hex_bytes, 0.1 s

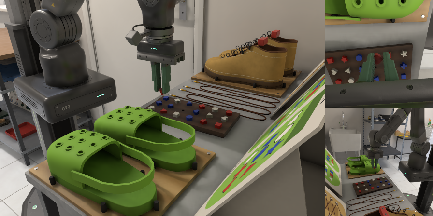R -11 261 641, 0 100 0, -83 0 56, 15. Camera 365, -2 45 89, 100 4 0

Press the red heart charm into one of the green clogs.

91583C7B8800800800FED
